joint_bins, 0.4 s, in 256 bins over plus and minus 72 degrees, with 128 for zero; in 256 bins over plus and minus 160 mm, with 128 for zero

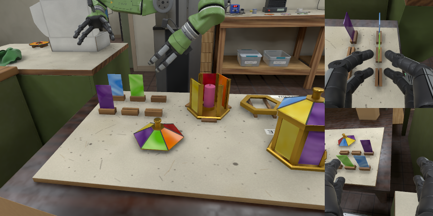R joints 84 -46 25 119 104 -123 54, 309 -316 241, 85 17 -50, 14 -99 -9, 126, tips 18 -74 147, 18 74 147, -18 74 147, -18 -74 147. L joints -7 -18 47 65 81 -106 41, 446 -29 168, 0 -74 -68, -100 0 0, 18, tips 18 17 146, 18 -17 146, -18 -17 147, -18 17 147. Torso joints 838. Base. Camera 1193 120 395, -87 -15 -48, -15 99 -4

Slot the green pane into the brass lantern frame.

128 128 128 128 128 128 128 255 128 128 128 128 128 128 128 128 128 128 128 128 108 135 124 124 116 148 133 36 128 128 128 128 128 128 128 128 128 128 128 128 128 128 128 128
